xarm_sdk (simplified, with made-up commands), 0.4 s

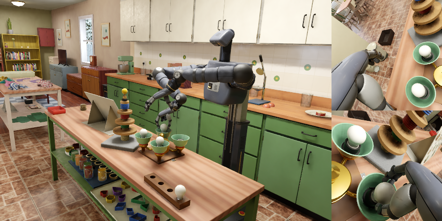R 448 -66 143, 0 0 -100, 79 -62 0, 46, tips 15 15 125, 24 76 126, 6 77 125, -10 41 57, -22 41 52. L 574 142 316, 0 0 -100, -83 56 0, 96, tips 15 22 117, 21 -116 118, 4 -117 119, -12 -117 116, -28 -112 97. Base. Camera 1110 1330 663, -42 -87 -26, -90 43 3
right.set_servo_cartesian([448.2, -66.4, 142.9, 179.8, -0.1, 51.8])
right.set_gripper_position(411)
right.move_thumb(14.8, 14.8, 124.5)
right.move_index(24.3, 75.9, 125.5)
right.move_middle(6.2, 76.7, 125.4)
right.move_ring(-9.8, 40.9, 57.4)
right.move_little(-22.3, 40.8, 52.3)
left.set_servo_cartesian([573.5, 141.7, 316.0, -180.0, 0.0, -123.9])
left.set_gripper_position(850)
left.move_thumb(15.2, 22.3, 117.3)
left.move_index(20.9, -116.1, 117.8)
left.move_middle(3.9, -116.6, 119.4)
left.move_ring(-12.2, -116.9, 115.7)
left.move_little(-27.9, -111.7, 96.9)
base.move(0.0, 0.0, 0.0)

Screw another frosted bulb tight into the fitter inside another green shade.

right.set_servo_cartesian([447.6, -67.6, 143.7, 180.2, -0.2, 103.1])
right.set_gripper_position(476)
right.move_thumb(14.3, 11.6, 124.5)
right.move_index(24.3, 80.9, 125.5)
right.move_middle(6.2, 81.0, 125.5)
right.move_ring(-9.8, 39.8, 63.0)
right.move_little(-21.3, 39.7, 56.3)
left.set_servo_cartesian([573.3, 141.3, 316.6, -179.9, 0.1, -123.9])
left.move_thumb(15.9, 22.3, 116.9)
left.move_index(20.9, -116.5, 118.0)
left.move_middle(3.9, -116.6, 119.3)
left.move_little(-28.4, -113.3, 95.2)
